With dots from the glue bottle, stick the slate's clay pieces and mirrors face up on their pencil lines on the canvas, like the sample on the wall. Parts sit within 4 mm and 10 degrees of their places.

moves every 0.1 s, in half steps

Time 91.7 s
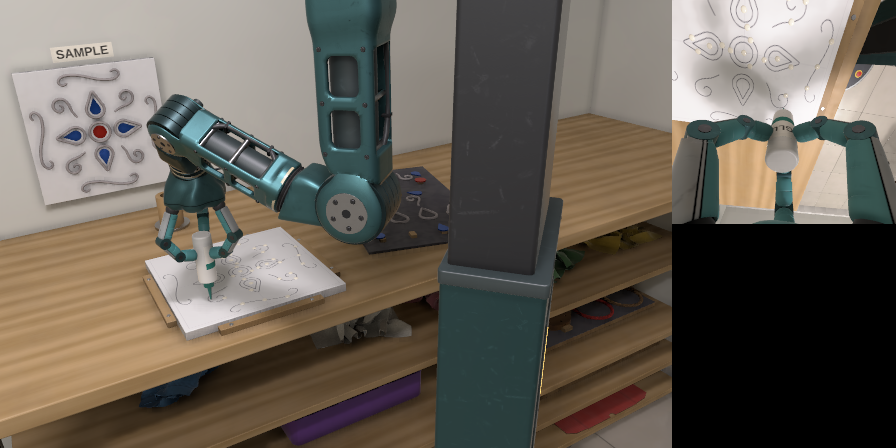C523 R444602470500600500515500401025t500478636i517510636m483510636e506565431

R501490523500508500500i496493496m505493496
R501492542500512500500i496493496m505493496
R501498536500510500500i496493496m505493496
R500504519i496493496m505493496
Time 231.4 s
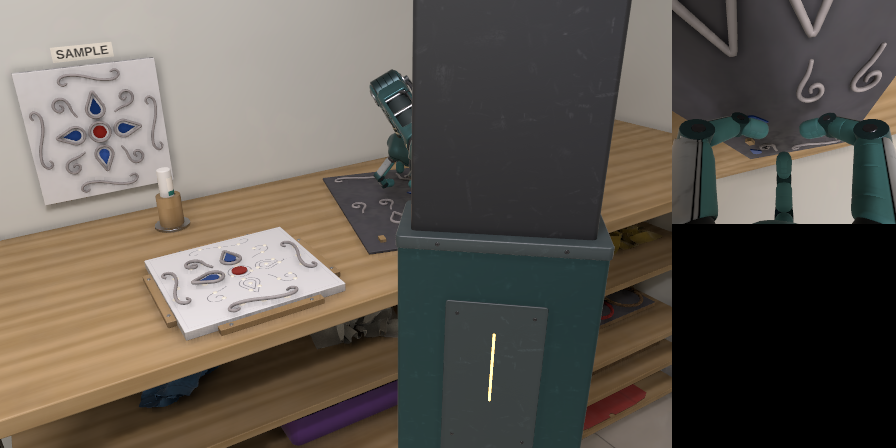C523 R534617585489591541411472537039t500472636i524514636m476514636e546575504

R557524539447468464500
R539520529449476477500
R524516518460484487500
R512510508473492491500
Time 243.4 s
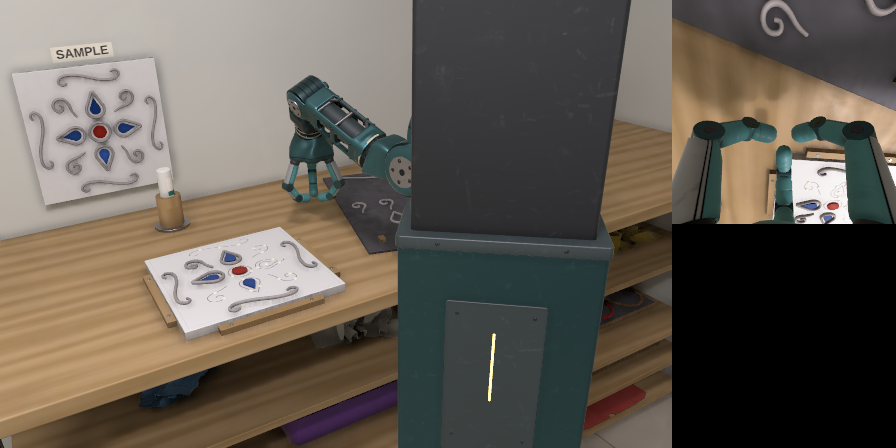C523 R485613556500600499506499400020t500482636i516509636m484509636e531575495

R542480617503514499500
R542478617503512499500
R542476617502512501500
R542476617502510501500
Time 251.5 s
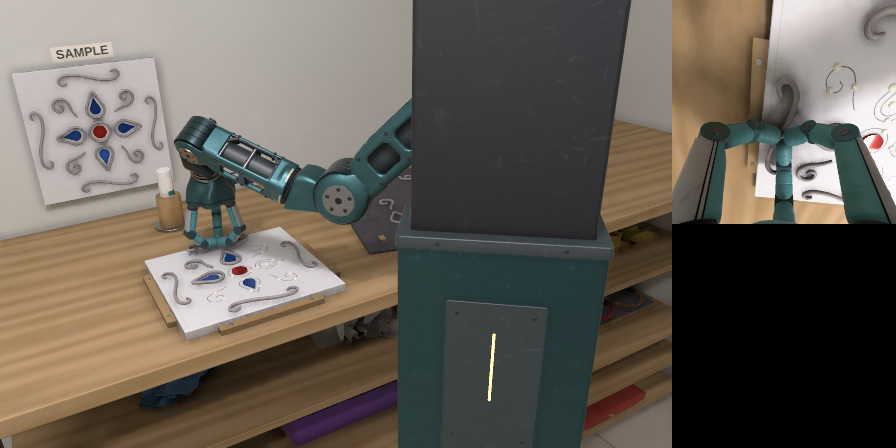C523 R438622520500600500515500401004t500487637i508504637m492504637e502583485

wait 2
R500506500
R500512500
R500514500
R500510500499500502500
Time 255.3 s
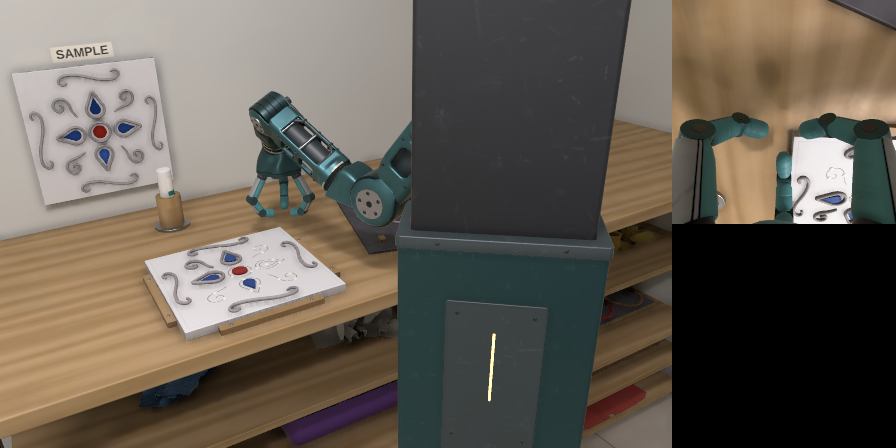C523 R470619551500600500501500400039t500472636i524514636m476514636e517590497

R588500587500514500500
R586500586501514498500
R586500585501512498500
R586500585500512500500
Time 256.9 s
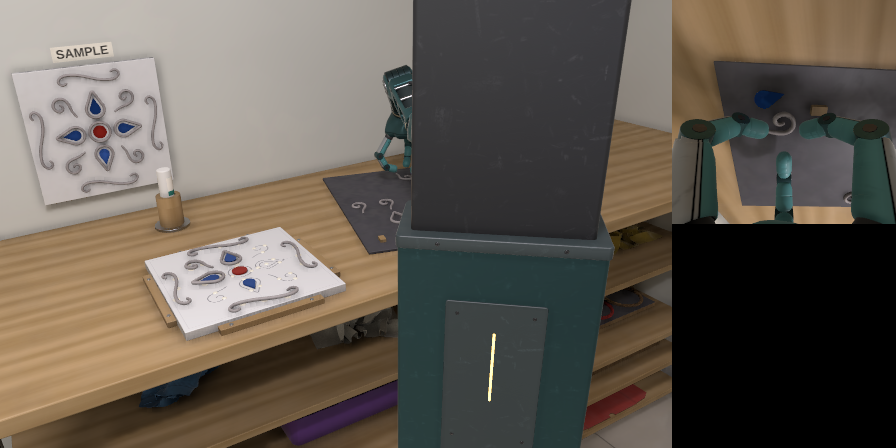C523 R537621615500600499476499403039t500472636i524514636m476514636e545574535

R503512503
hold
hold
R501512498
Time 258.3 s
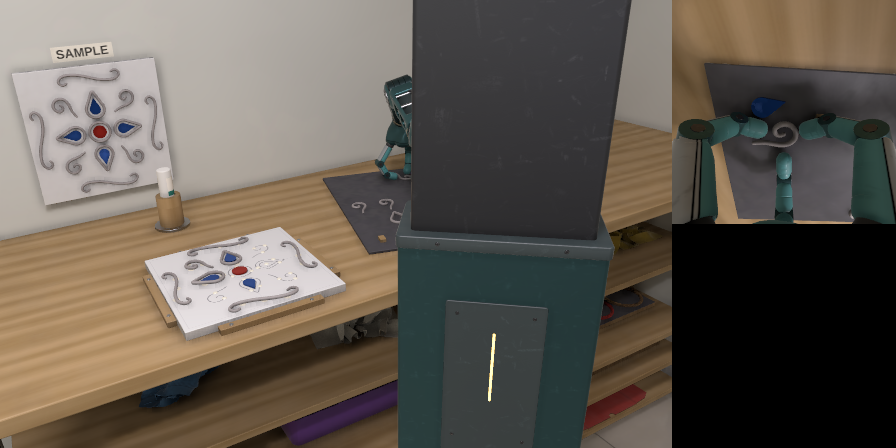C523 R537626615500600500477500403041t500470637i524514636m475515636e546575534

Ri504502502
Ri504503502
hold
Ri505503502
Ri505503503
hold
Rt500503500i500500502m502499500
Rt500506500i497498501m504498500
Ri496498500
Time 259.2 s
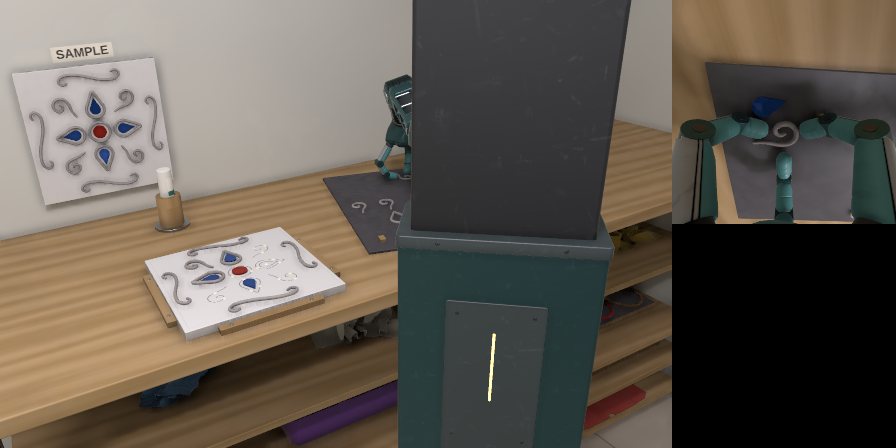C523 R537626615500600500477500403038t500473636i524514636m476514636e546575534

Rt500504500i496498500m504498500
Rt500503500i496498500m504498500
Ri496498500m504498500
Rt500503500i496498501m504498500
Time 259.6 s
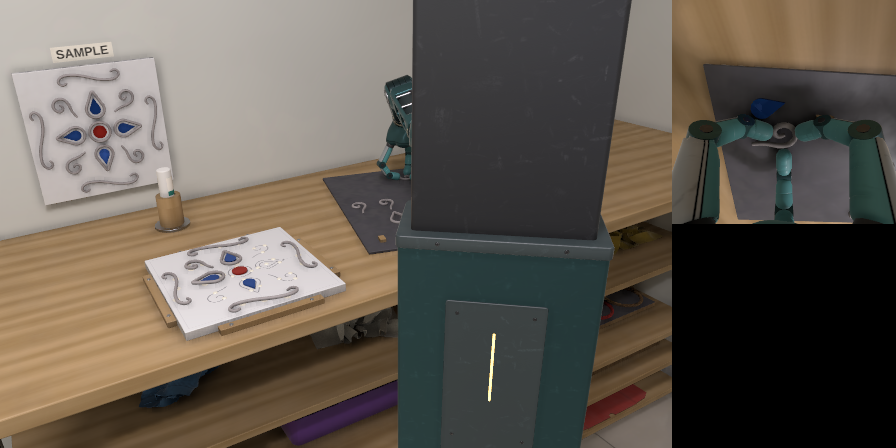C523 R538626615500600500477500403028t500478637i519511636m480511636e546576534

Rt500503500i497498501m504498500
Rt500499499i500500501m501500499
Rt500501498i497498498m503498498
Rt500502498i496498497m505497497
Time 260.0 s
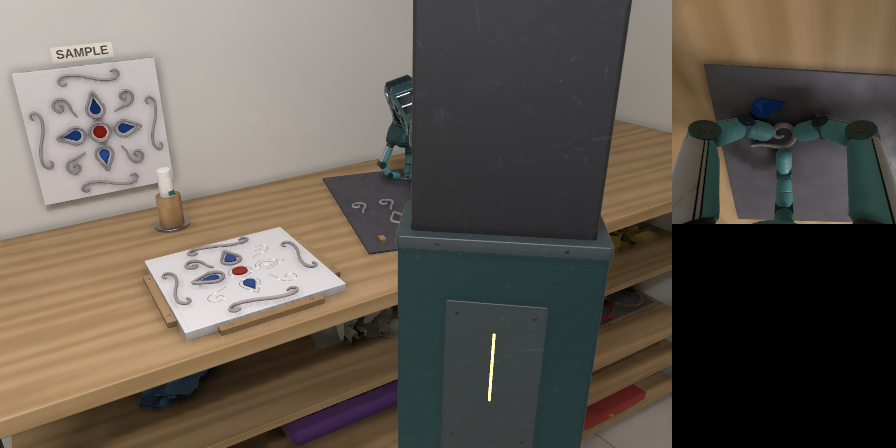C523 R538626615500600500477500403027t500478636i518510637m481511636e546576534

Rt500504499i495497497
hold
Rt500504498
hold
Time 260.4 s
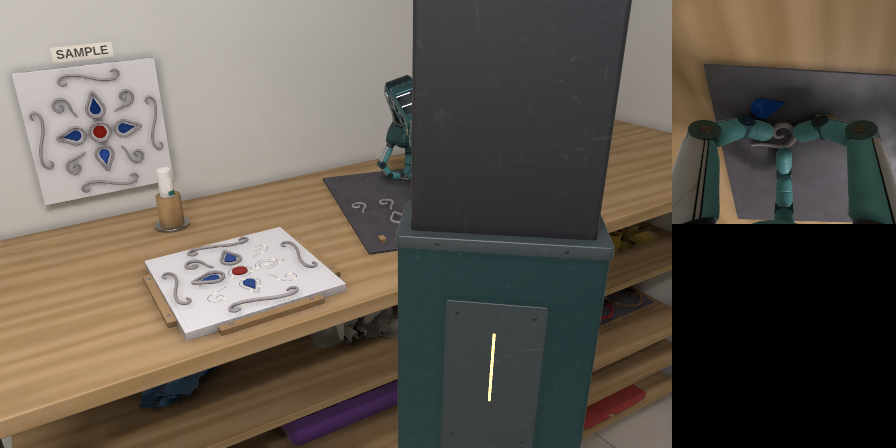C523 R538626615500600500477500403026t500478637i518510636m482511637e546576534

hold
R500492500
R497478497500504500500
R485464489504520501500
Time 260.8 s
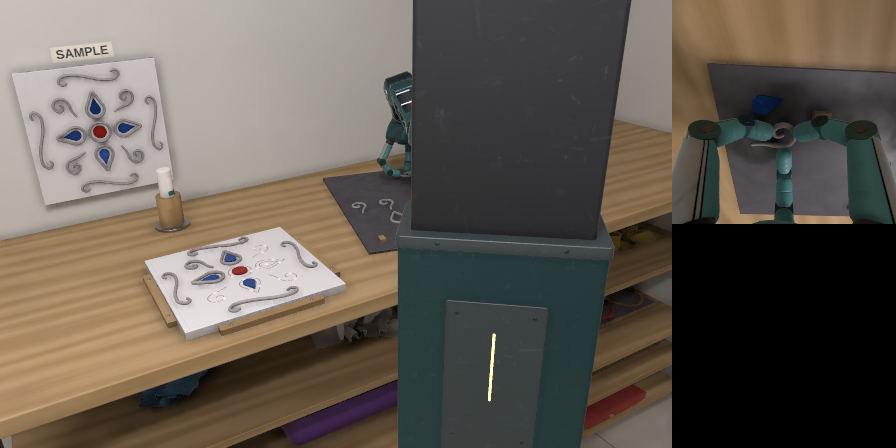C523 R537623615500600501474501403026t500478637i518510636m482511637e546576534

R470458476511540504500
R458464461525556512500
R450474452539566521500
R444480446543574531500
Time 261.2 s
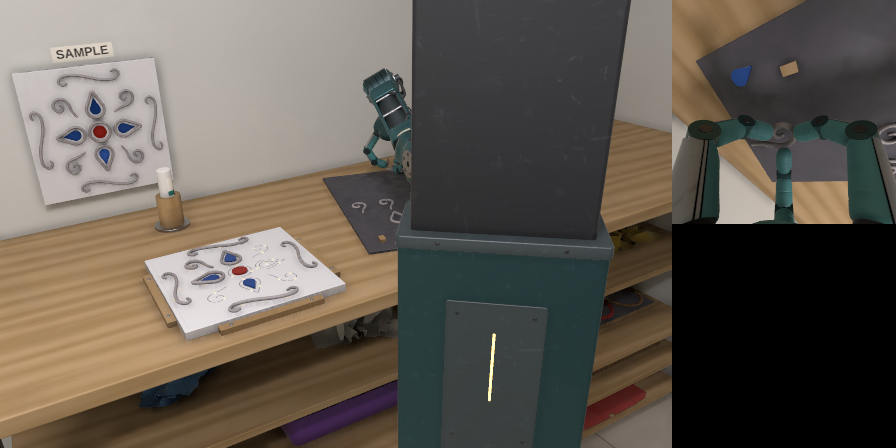C523 R527616607493597524435514426026t500478637i518510636m482511637e541584524

R443484444540576540500
R443488442533574548500
R442492439526572557500
R442494439519568565500
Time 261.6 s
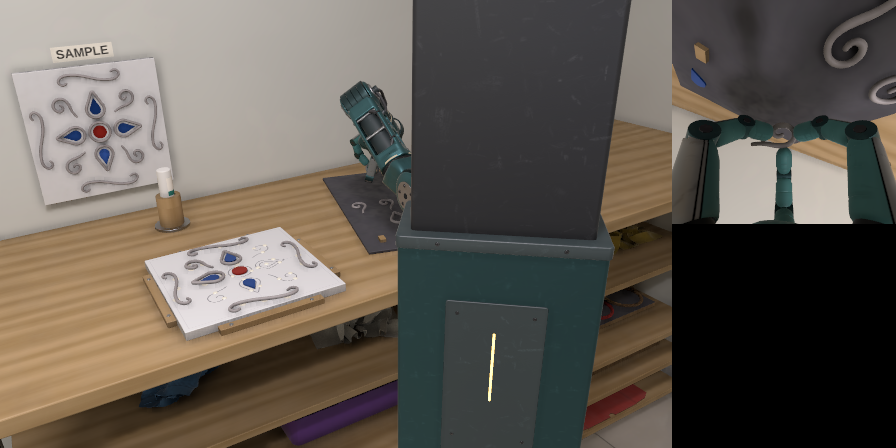C523 R514612595480582554404494474026t500478637i518510636m482511637e537593509

R444494440515564572500
R444494438506558578500
R445492436501552580500
R447484437496544585500
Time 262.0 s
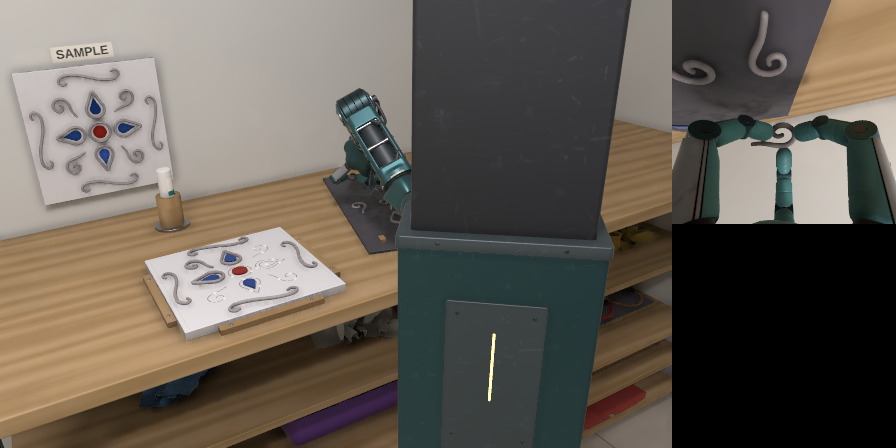C523 R502610582465561571420441512026t500478637i518510636m482511637e539599498

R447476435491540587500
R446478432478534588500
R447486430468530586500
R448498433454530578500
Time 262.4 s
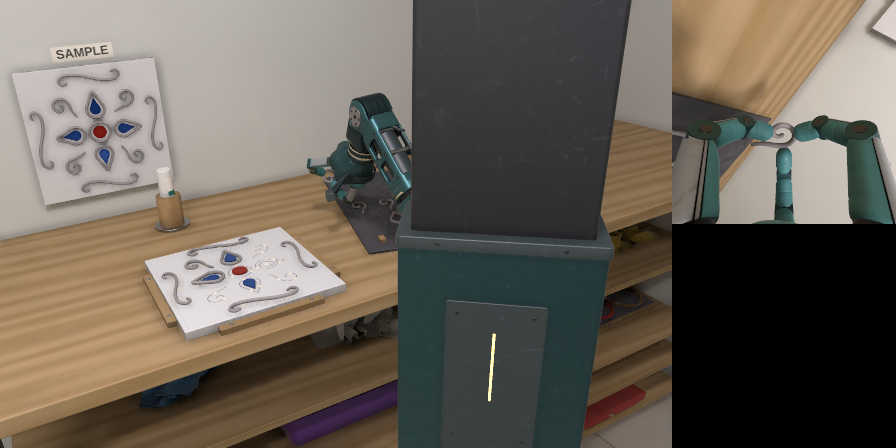C523 R490606567450546573476411540026t500478637i518510636m482511637e544602489

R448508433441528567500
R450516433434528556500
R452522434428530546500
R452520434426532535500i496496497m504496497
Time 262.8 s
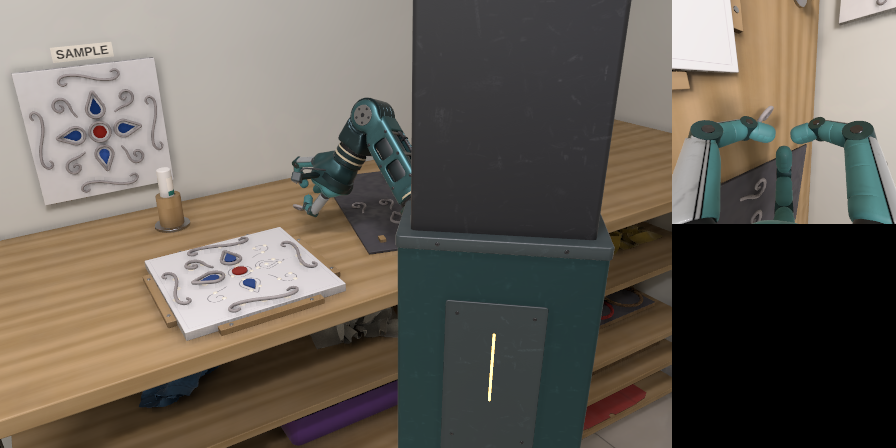C523 R479610553446559560521441578019t500481635i514508634m485509635e545603488

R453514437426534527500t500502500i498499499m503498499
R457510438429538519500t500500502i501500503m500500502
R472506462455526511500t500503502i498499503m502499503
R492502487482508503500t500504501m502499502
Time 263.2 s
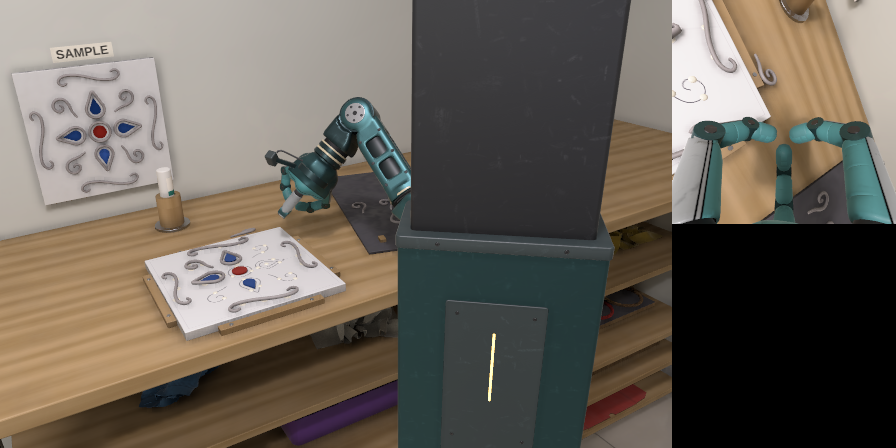C523 R472612542450575544545479587015t500483637i513508637m487508637e543602489

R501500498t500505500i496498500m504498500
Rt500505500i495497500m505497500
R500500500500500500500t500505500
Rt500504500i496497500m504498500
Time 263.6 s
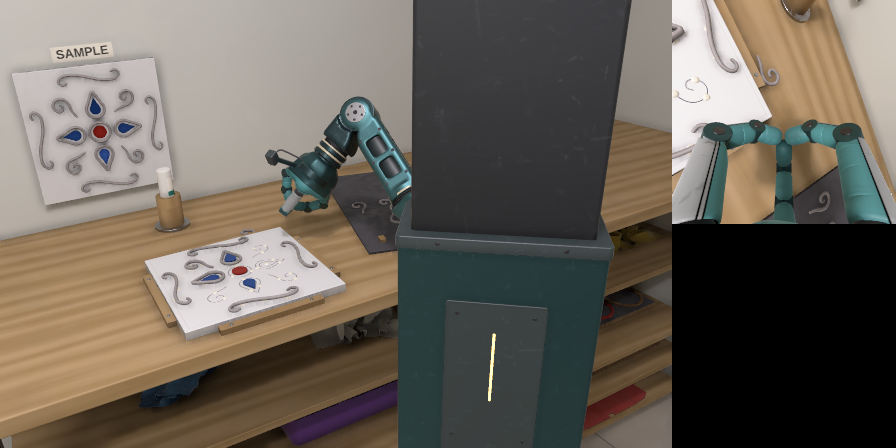C523 R472612542450575543544479587004t500489636i508505637m491505637e543602489

Rt500499500i500500499m499500500
R493498502497502497500t500492500i507504500m493504500
R484498503490504491500t500490500i510506500m490506500
R467504504478506483500
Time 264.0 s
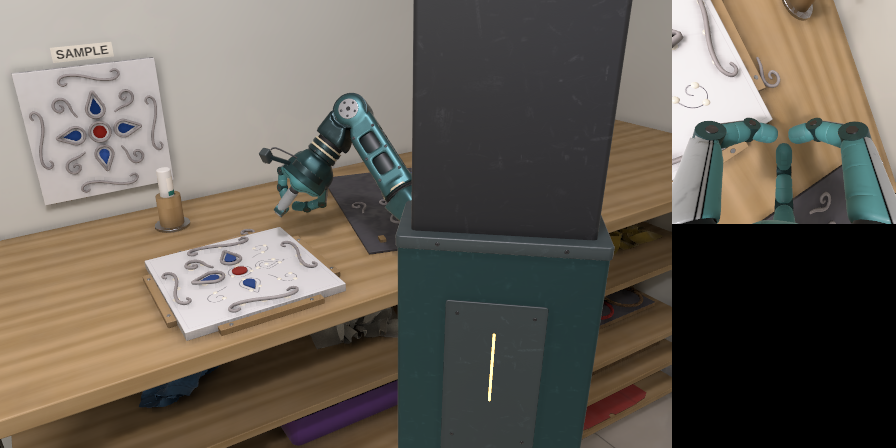C523 R470612542455580540545482587018t500482636i515508636m485509637e540601492

R451508507468510475500
R439512508462512467500
R432516508460514462500
R436520509461516464500
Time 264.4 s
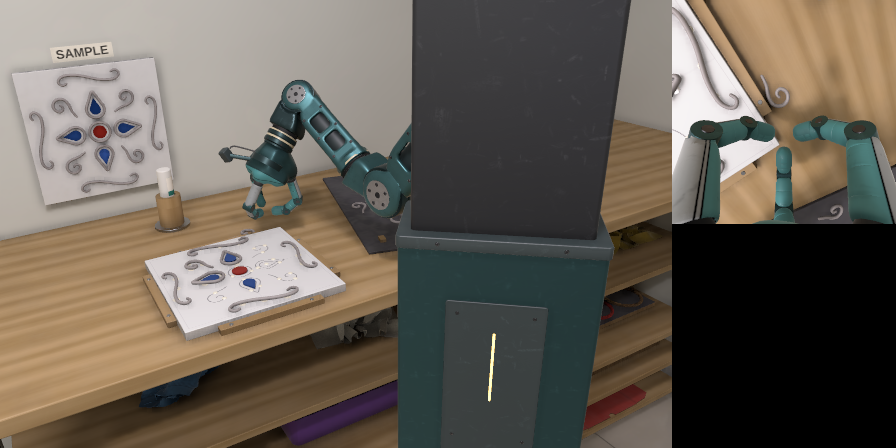C523 R457616543480596518551495586024t500480636i518510637m482510637e523590505

R445524508466516468500
R459526504476512476500
R470524503485508482500
R483522501491504489500
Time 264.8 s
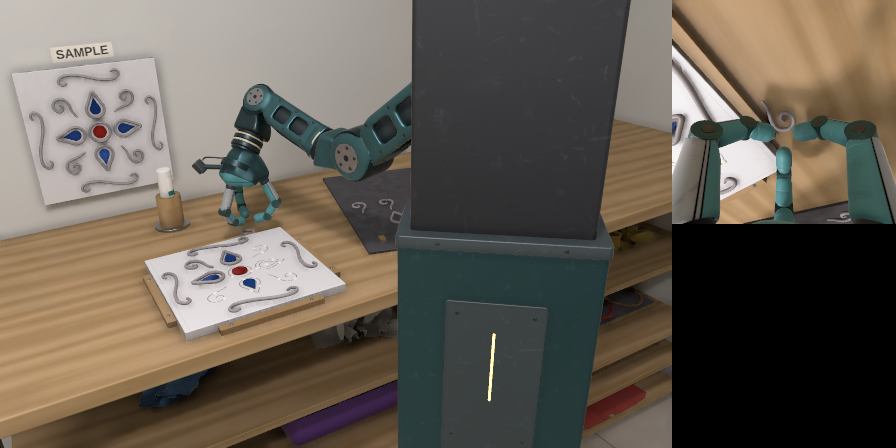C523 R449621544498600502557499582024t500480636i518510637m482510637e509575513

R491516501494502494500
R497510501
R500504500
hold
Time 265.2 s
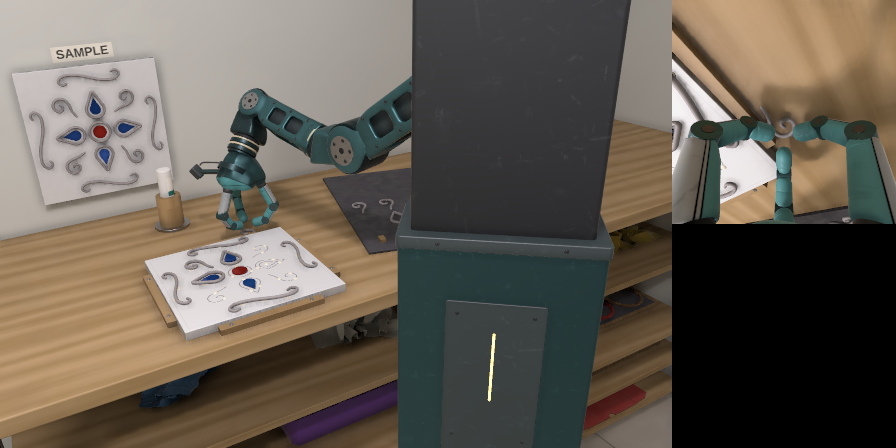C523 R448623544500600500558500581024t500480636i518510637m482510637e508572515

hold
Rt500502500i499499500m501499500
Rt500506500i495497500m505497500
hold
Rt500504500i495497500m505497500
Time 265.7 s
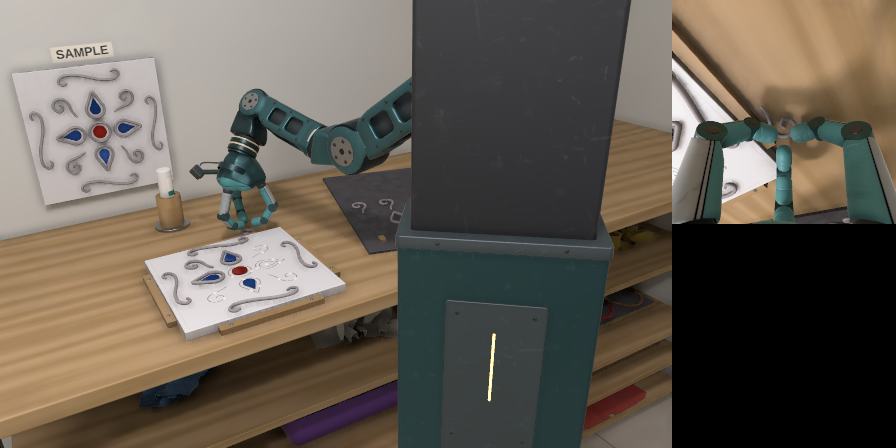C523 R448623544500600500558500582016t500484636i514508637m485508637e508573515

Rt500504500i495497500m505497500
Rt500504500i495497500m505497500
Rt500504500i495497500m505497500
Rt500504500i495497499m505497499
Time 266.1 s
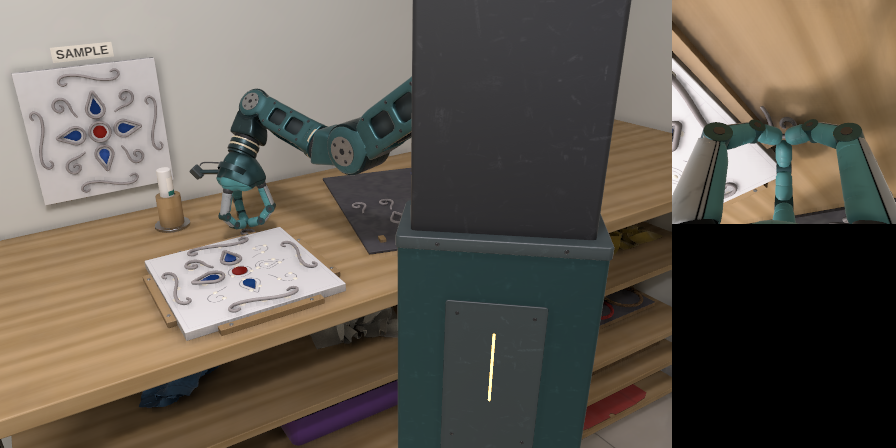C523 R448623544500600500558500582004t500489636i509505637m491505637e508573515

Rt500505500i495497499m505497499
Rt500505500
Rt500501499i497499498m503498498
Rt500503497i495497496m505497496
Rt500503497
Rt500503498
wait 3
R500508500500502500500
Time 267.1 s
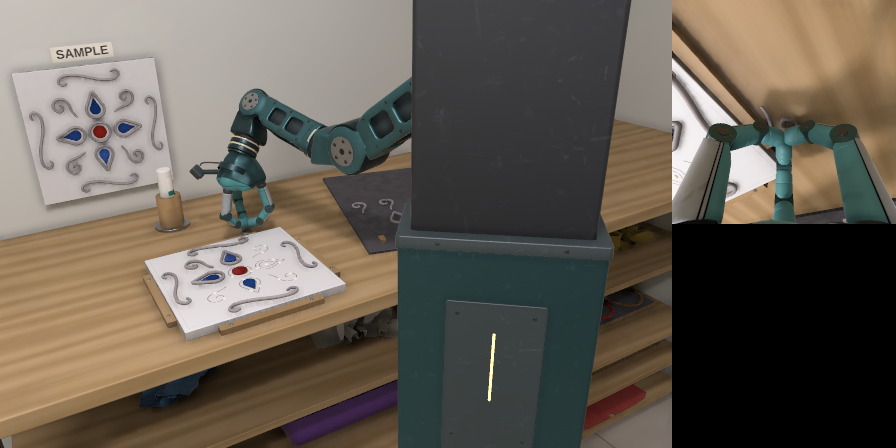C523 R448623544500600500558500582000t500492637i507504638m493504638e508573515

R500518500
R500520500500502500500
R500514500
R500508500
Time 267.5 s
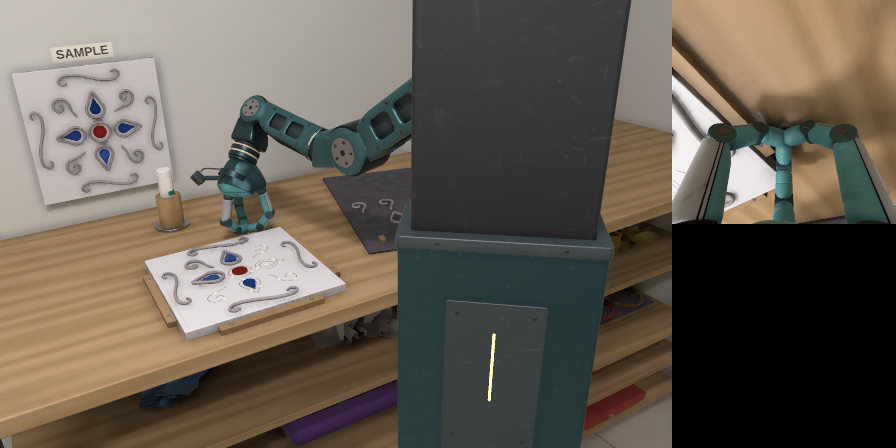C523 R448626544500600500559500581000t500492637i507504638m493504638e508573514

hold
hold
R494502511
R489502522
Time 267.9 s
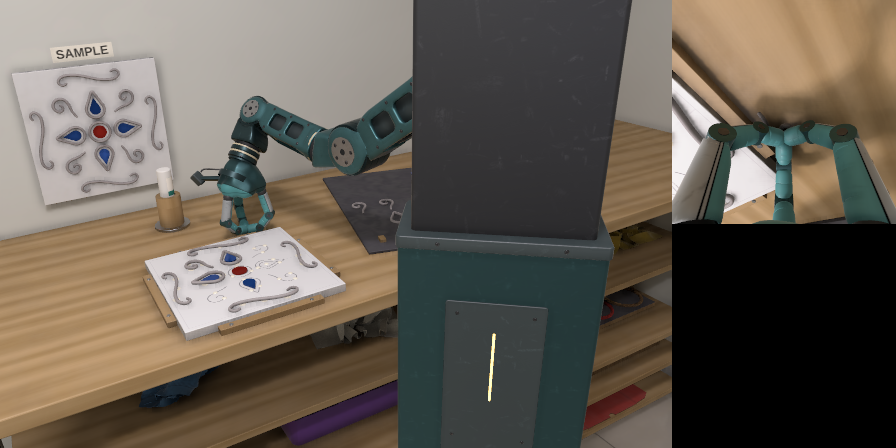C523 R448627545500600500559500581000t500492637i507504638m493504638e507572515

R487502527i495497497
R487502527
R488502525
R488502524
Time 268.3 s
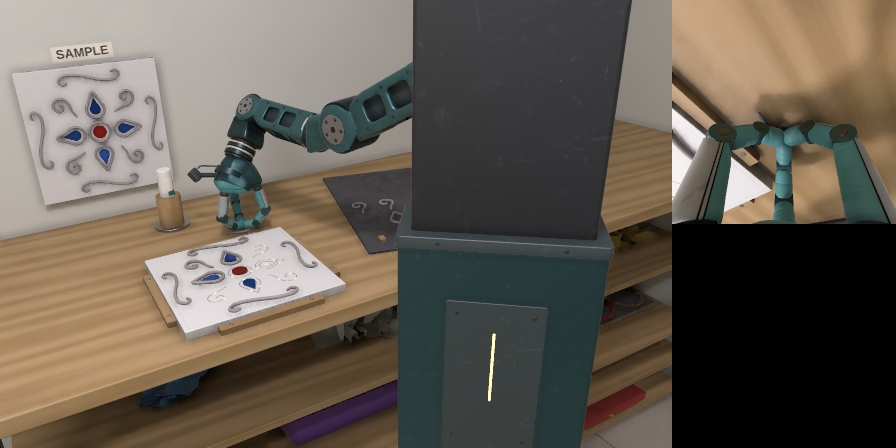C523 R445627550500600500559500581000t500492637i507504638m493504638e504563520

R490502518
R494502513
hold
R499498502
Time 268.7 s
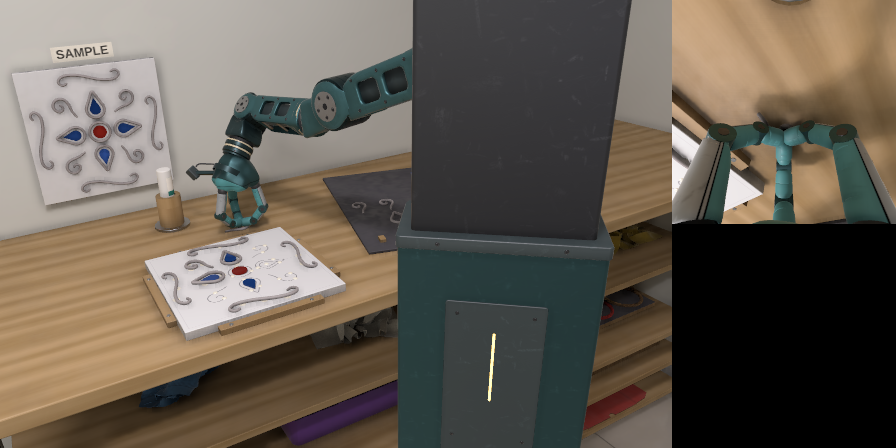C523 R444627553500600500559500581000t500492637i507504637m492504638e501555523

R500488500
R498480499
R500484500
R501494498
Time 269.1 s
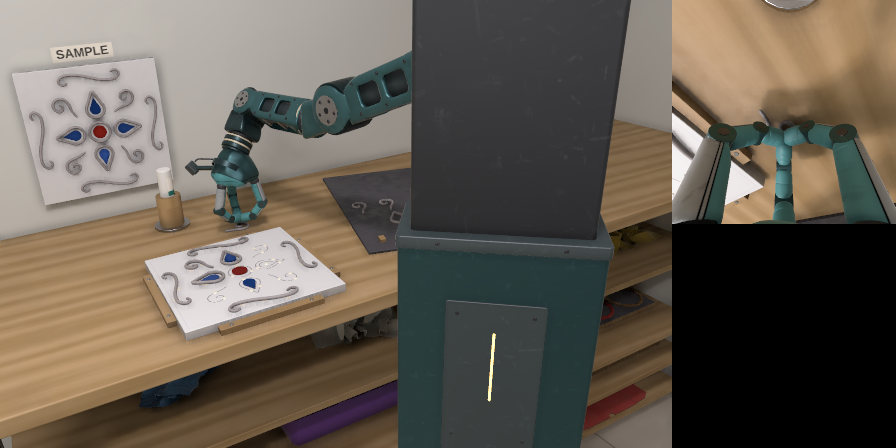C523 R444624553500600500559500581000t500492637i507504638m493504638e502557523

hold
hold
R500498500500506500500m505497497
R500496500500514500500t500497499i501500498m500500498
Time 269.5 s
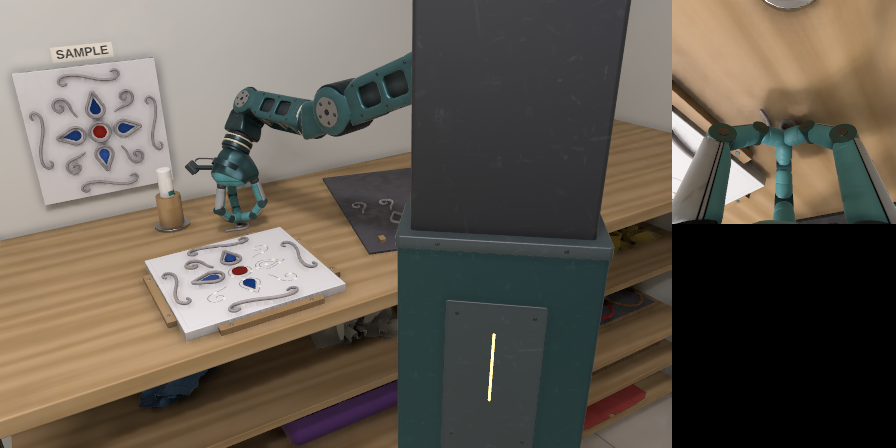C523 R444624553500600500561500580000t500492637i507504638m493504638e502558522

R502492501500526500500t500487501i510506499m490505499
R502490501500542500500t500484501i516510499m484509499
R503490499500562500500t500484500i516509500m485509500
R503492499500578500500
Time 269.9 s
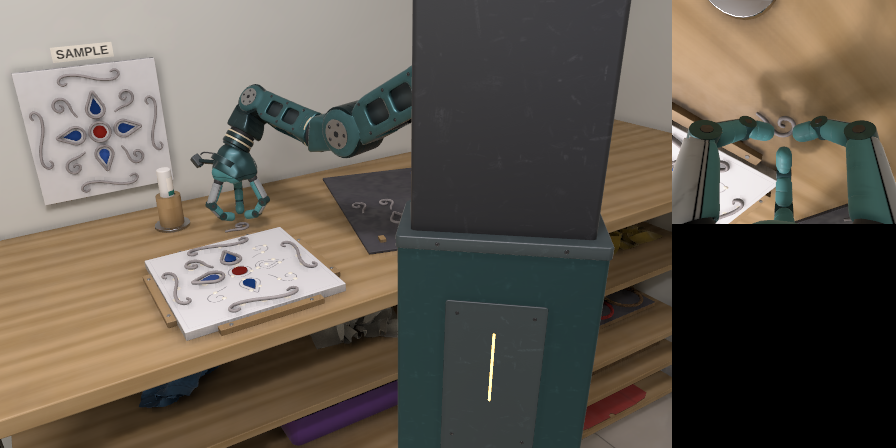C523 R444622553500600500582500557030t500477637i520511636m480511636e506568518

R501494498500586500500
R501498498500584500500
R501502498500572500500
R501506498500558500500
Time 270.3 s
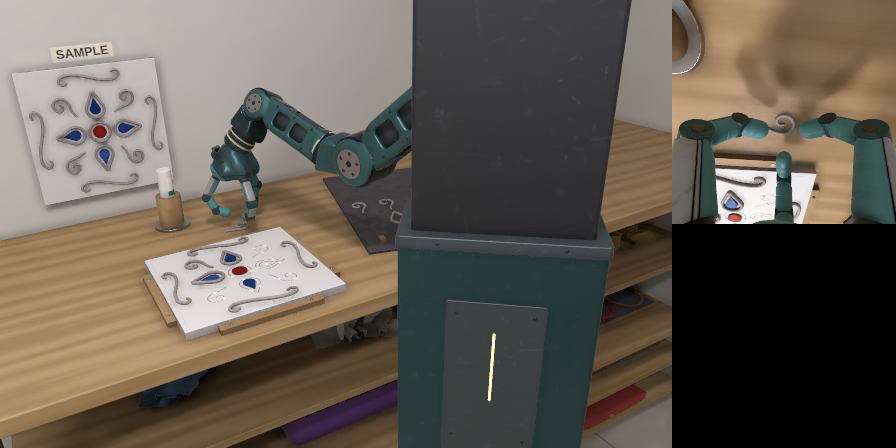C523 R444621553500600500600500500039t500472636i524514636m476514636e511578511

R501512498500536500500
R500516500500520500500
R500512500
hold
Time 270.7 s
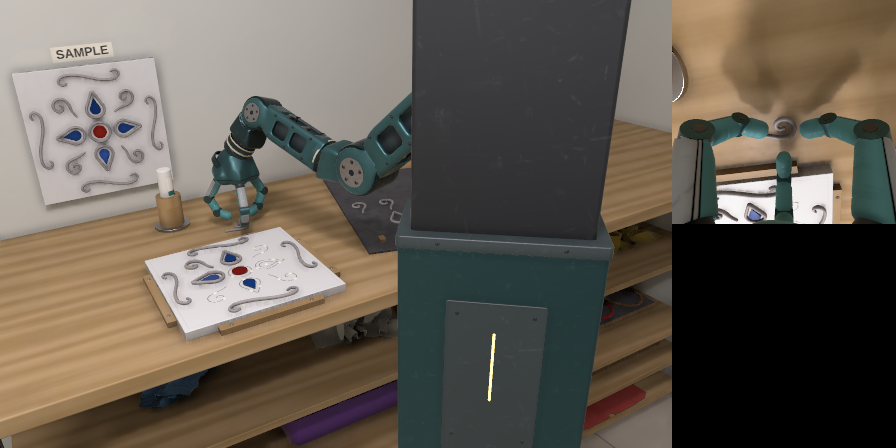C523 R444624553500600500598500481039t500472636i524514636m476514636e511580509

hold
hold
R502510501
R502520501
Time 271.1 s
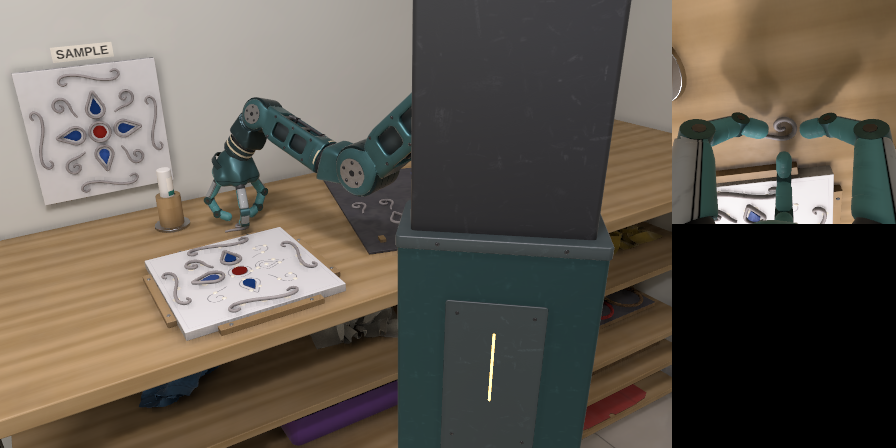C523 R444625553500600500598500482039t500472636i524514636m476514636e511581508

R502520501
R500512500
R500506500
hold
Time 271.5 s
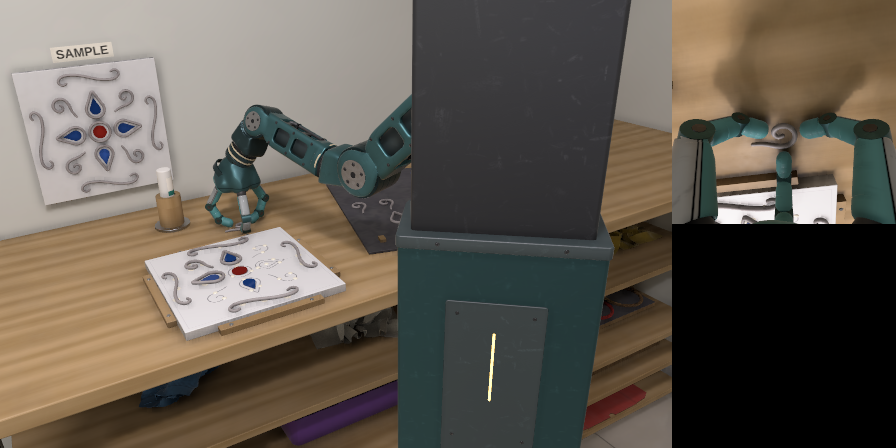C523 R444628553500600500598500482039t500472636i524514636m476514636e512581508

hold
hold
Rt500506500i496497500m504497500
hold
Rm504497500
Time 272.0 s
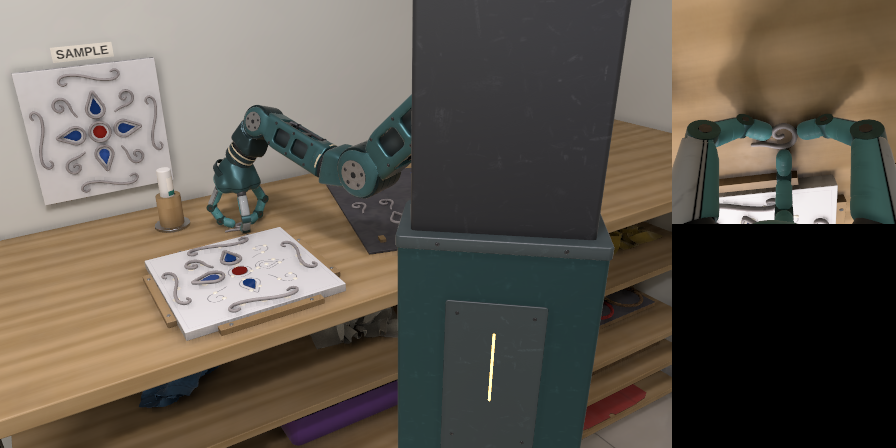C523 R444628553500600500598500482031t500477636i521512637m479512637e512581508

Rt500503500i496497500m504497500
Rt500502500i496497500m504497500
Rt500503500i496497500m504497500
Rt500499499i499499499m502499499
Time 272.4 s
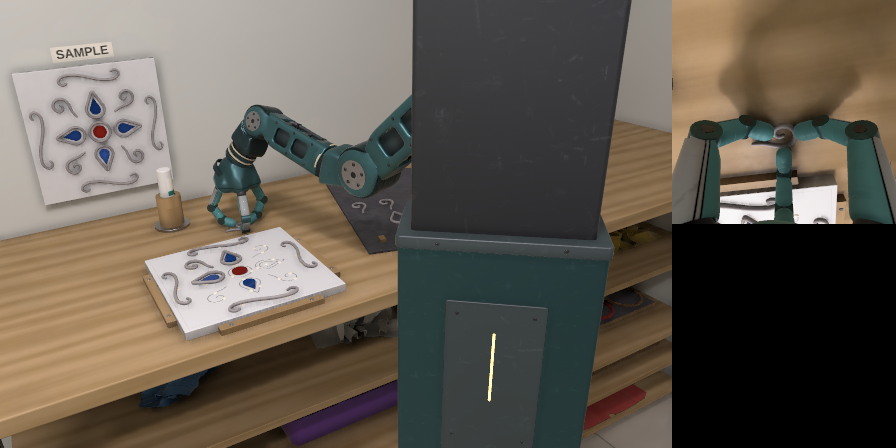C523 R444628553500600500598500482026t500479637i519511637m482511638e512581508

Rt500501498i496498497m504498497
Rt500502498i495497496m505497496
Ri496497497
Rt500501499i497498498m503498498
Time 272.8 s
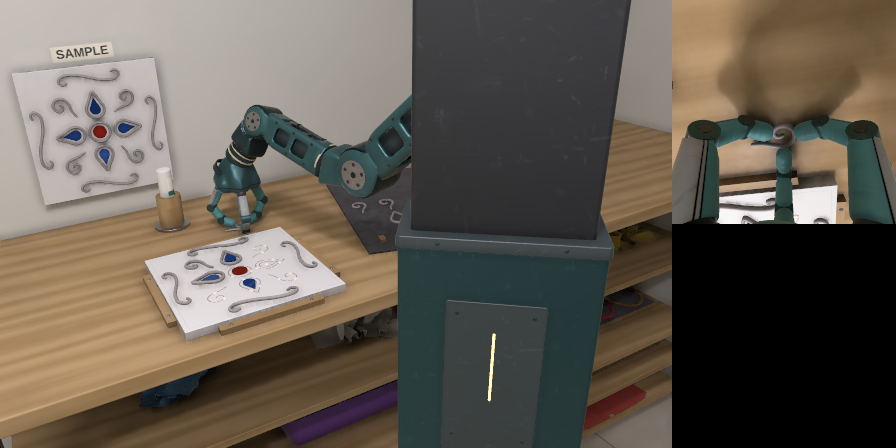C523 R444628553500600500598500482026t500478636i519511637m482510637e512581508

hold
hold
R500488500
R501476498
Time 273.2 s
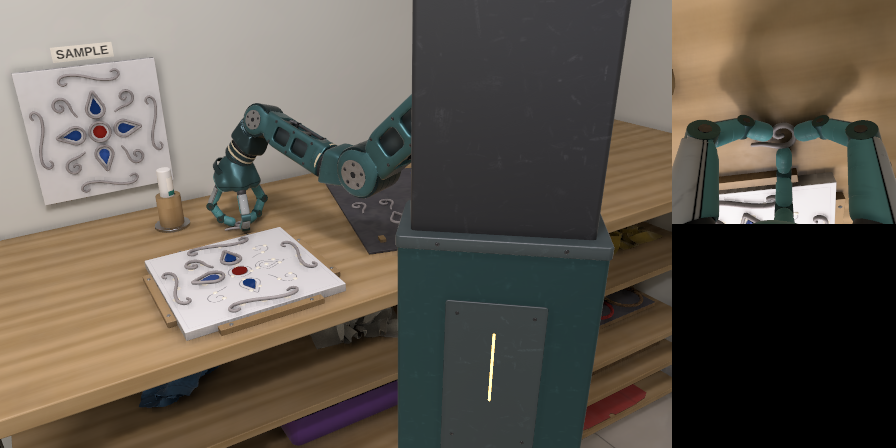C523 R444626553500600500598500482027t500477636i519511636m482510637e512581508

R507462485500492500500
R515454465501482498500
R530464434500470500500
R542482408500458500500t500502499i497497498m503497497
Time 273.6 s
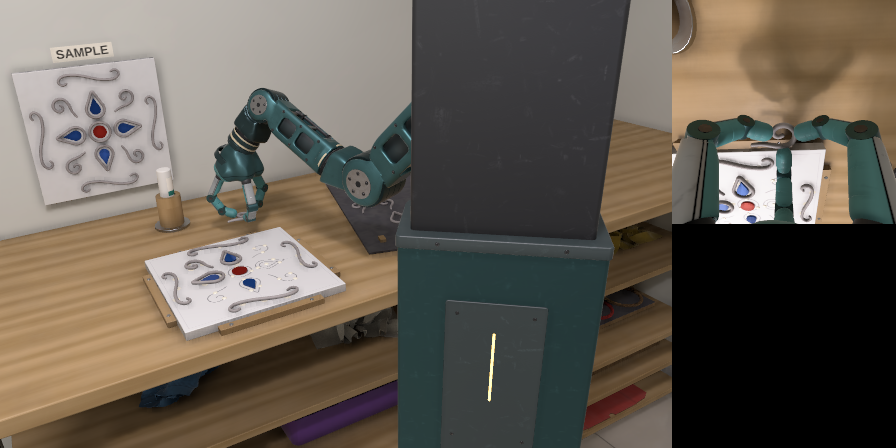C523 R449618542499600500600501498027t500478636i519511636m482510637e514584505

R548494398501450498500i497497498m504497497
R545500399499450497500t500503499i496497497m504497497
R538508414498456499500i496497497m504497497
R529514436498466499500i496497497m504497497
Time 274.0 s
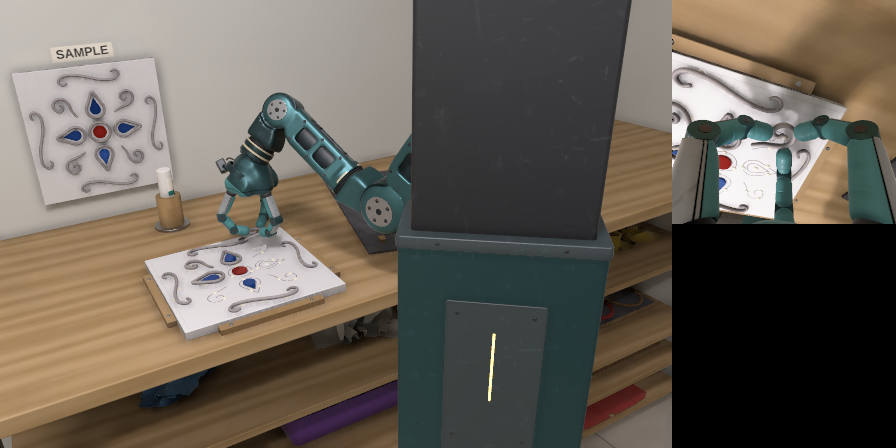C523 R458619523499600501595500532027t500478636i519511636m482510636e521593496

R519518460498478499500i496497497m504497497
R511520478499490497500t500502499i497497498m503497498
R503512490499496497500i498497498m502497498
R501504498i498497498m502497498
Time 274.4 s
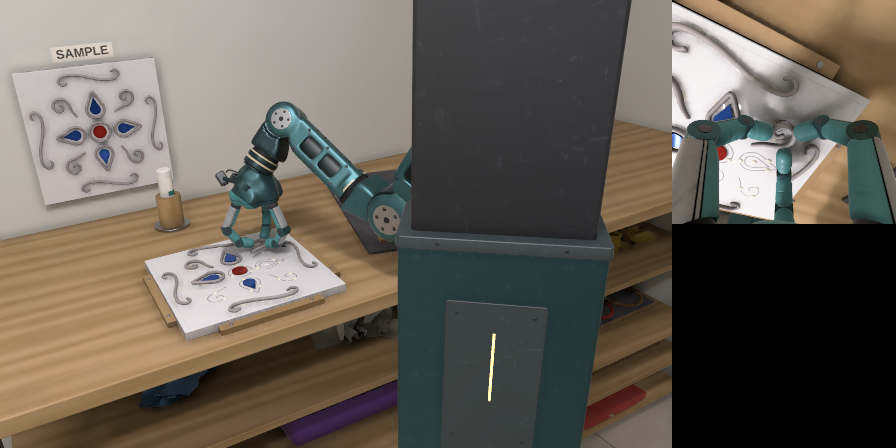C523 R460622518500600501592499539027t500478636i519511636m482510636e524595492

Ri498497498m502497498
Ri498497498m502497498
Ri498497498m502497498
R500506500i498497498m502497498
R501512498499502502500i498497498m502497498
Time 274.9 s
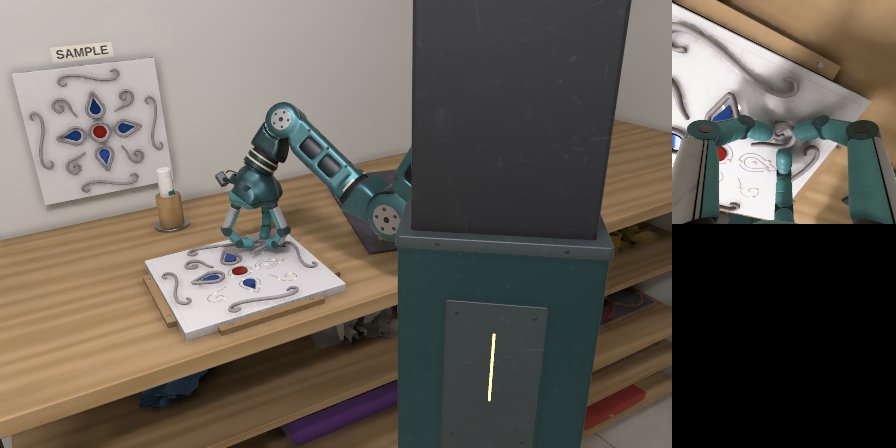C523 R460623518500600500592500539027t500478636i519511636m482510636e524595493

R501512498i498497498m502497498
R500508500i498497498m502497498
R500506500i498497498m502497498
Ri498497499m502497499
Ri498497499m502497499
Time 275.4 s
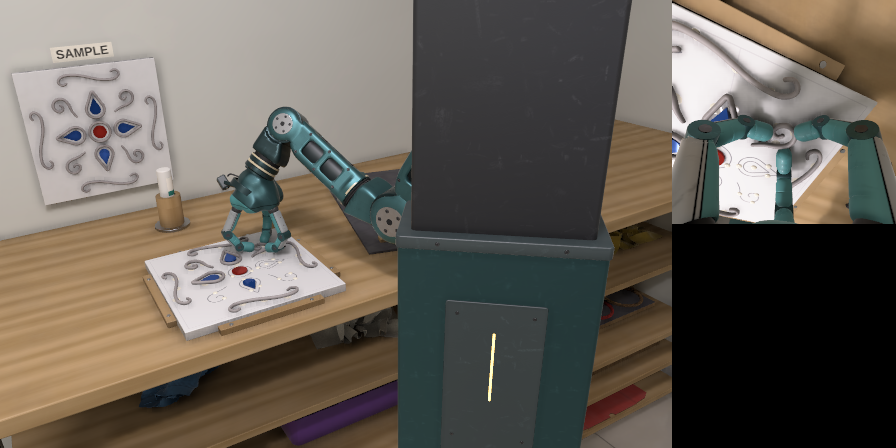C523 R460624518499600500592500539027t500478636i519511636m482510636e525596492

Ri497497498m503497498
Rt500503499i497496498m503496498
Ri497496498m503496498
Ri497496498m503496498
R502500501i497496498m503496498
R502498501i497496498m503496498
R500498500i498497498m502497498
Rt500502499i498497499m502497499
Ri498497499m502497499
Ri498497499m502497499
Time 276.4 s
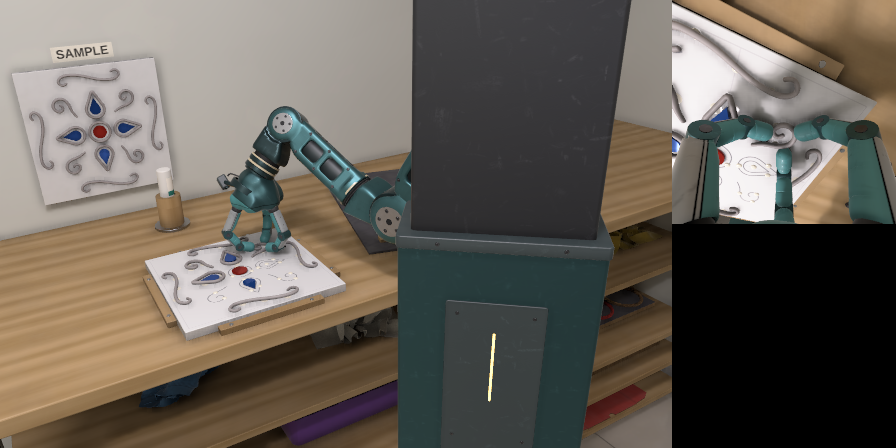C523 R460624518500600500592500538027t500478636i519511636m482510636e525596492

Ri498497499m502497499
Ri498497498m502497498
Ri498497498m502497498
Ri498497498m502497498
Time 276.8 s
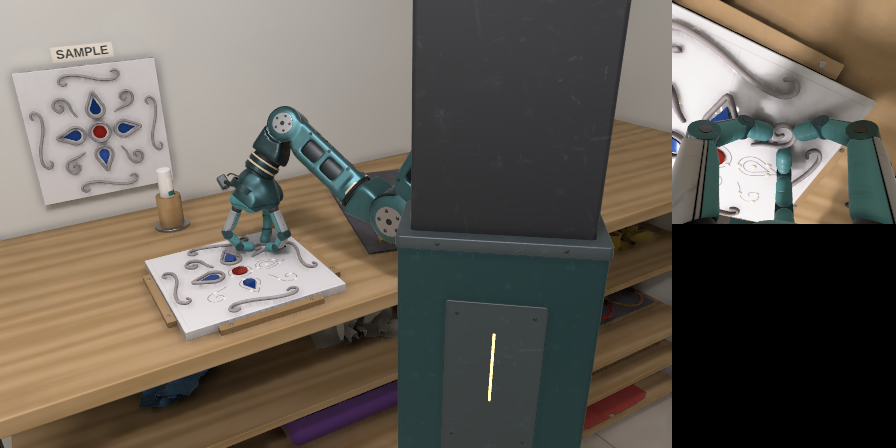C523 R460624518500600500592500538027t500478636i519511636m482510637e525596492

Ri498497498m502497498
R500502500i498497498m502497498
R500504500i498497498m502497498
Ri498497499m502497499
Ri498497498m502497498
Rt500503498i498497498m503497498
Ri497496498m503496498
Ri497496498m503496498
Ri497496498m503496498
Ri497496498m503496498
Ri497496498m503496498
Ri497496498m503496498
R500500500i497496498m503496498
R500498500i497496498m503496498
Ri498497499m502497499
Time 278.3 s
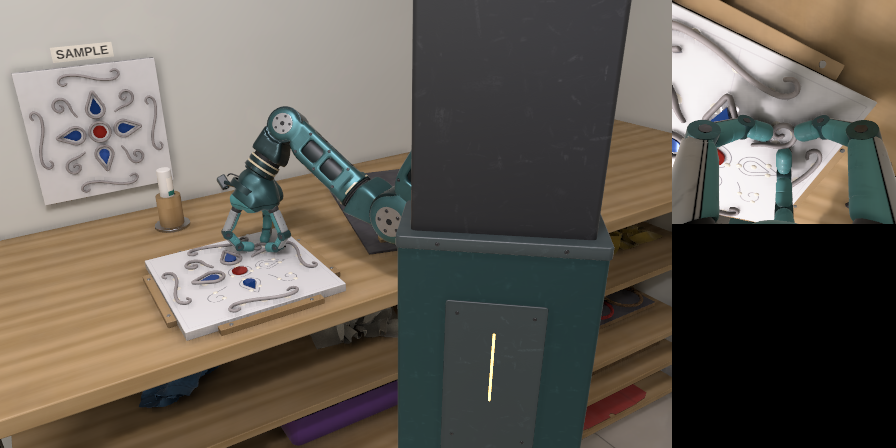C523 R460624518500600500592500538027t500478636i519511636m482510636e525596492

Rt500502499i498497499m502497499
Ri498497499m502497499
Ri498497498m502497498
Ri498497498m502497498
Ri498497498m502497498
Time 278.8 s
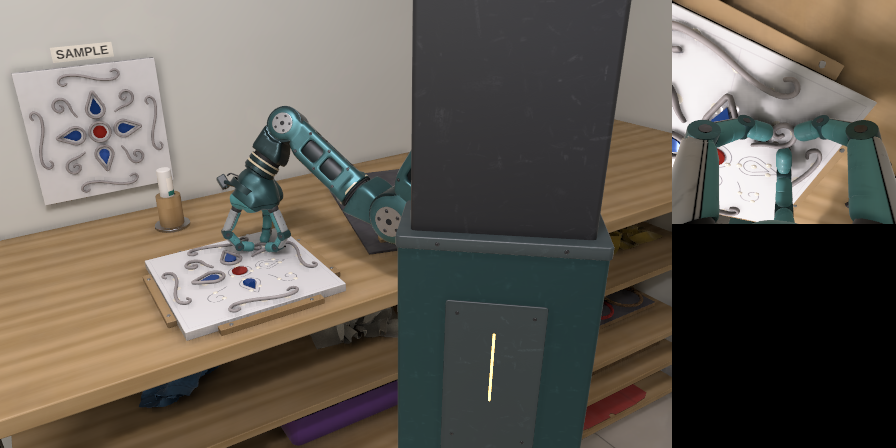C523 R460624518500600500592500538027t500478636i519511636m482510636e525596492

Ri498497498m502497498
Ri498497498m502497498
Ri499498499m501498499
Rt500501500i500499500m500499500
Rt500499500i501500500m499500500
Rt500498500i501501500m499501500
Rt500497500i502501500m498501500
Rt500496500i504502500m495503500
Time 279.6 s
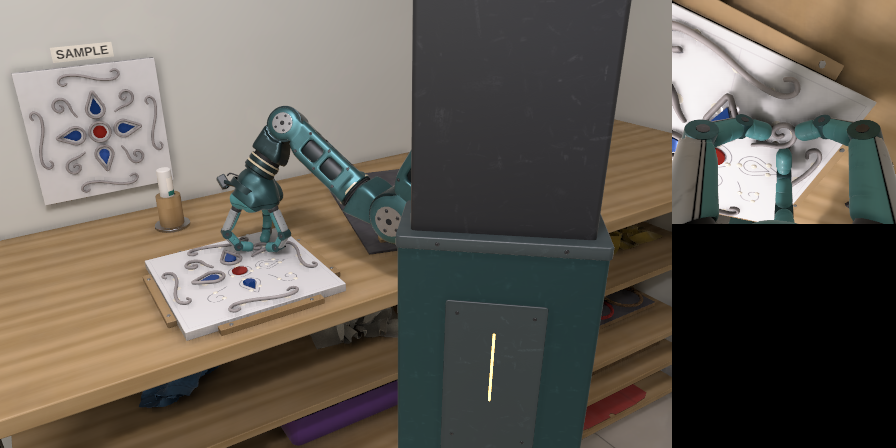C523 R460624518500600500592500538030t500475636i520512636m481511636e525596492

Rt500496500i505503500m495503500
hold
Ri502501500
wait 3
R500498500
